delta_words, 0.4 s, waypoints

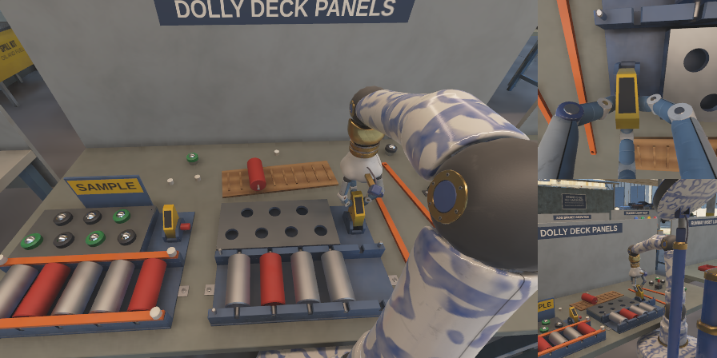R 222 474 428, 12 99 -4, -87 12 48, 17, tips 0 -19 146, 16 10 145, -11 5 144. Base. Camera 1417, 0 69 73, 100 0 0

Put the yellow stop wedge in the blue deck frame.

R right 7 down 11 near 1 tipaway 3 tipleft 6 close 15t501525486i479475481m503497498 B500500500
